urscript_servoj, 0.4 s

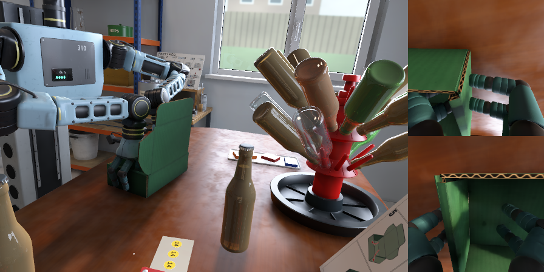R joints 66 27 -84 100 -113 93 161, 424 -69 769, 0 -7 -100, -2 100 -7, 68, tips 19 -40 124, 19 45 124, -19 41 124, -19 -40 124. L joints 72 51 -97 125 -126 75 171, 406 144 766, 25 -2 -97, -1 100 -3, 2, tips 19 -3 105, 19 -22 113, -19 -22 112, -19 -4 103. Torso joints 621. Base. Camera 907 -622 1136, -41 87 -29, 89 44 7
servoj([1.1471, 0.4710, -1.4643, 1.7513, -1.9808, 1.6188, 2.8170]) # right
rq_move(99) # right
set_thumb([0.019, -0.040, 0.124]) # right
set_index([0.019, 0.045, 0.124]) # right
set_middle([-0.019, 0.041, 0.124]) # right
set_ring([-0.019, -0.040, 0.124]) # right
servoj([1.2534, 0.8873, -1.6929, 2.1763, -2.2008, 1.3161, 2.9769]) # left
rq_move(250) # left
set_thumb([0.019, -0.003, 0.105]) # left
set_index([0.019, -0.022, 0.113]) # left
set_middle([-0.019, -0.022, 0.112]) # left
set_ring([-0.019, -0.004, 0.103]) # left
set_torso([0.621])
set_base([0.000, 0.000, 0.0000])

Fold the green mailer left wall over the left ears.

servoj([1.2206, 0.5588, -1.3416, 1.8763, -1.8471, 1.6959, 2.8227]) # right
rq_move(108) # right
set_thumb([0.019, -0.039, 0.123]) # right
set_index([0.019, 0.041, 0.123]) # right
set_middle([-0.019, 0.041, 0.123]) # right
servoj([1.2454, 0.8743, -1.6988, 2.1643, -2.2087, 1.3186, 2.9823]) # left
rq_move(255) # left
set_thumb([0.019, -0.013, 0.098]) # left
set_index([0.019, 0.002, 0.090]) # left
set_middle([-0.019, 0.000, 0.094]) # left
set_ring([-0.019, -0.018, 0.091]) # left
set_base([0.000, 0.000, 0.0004])
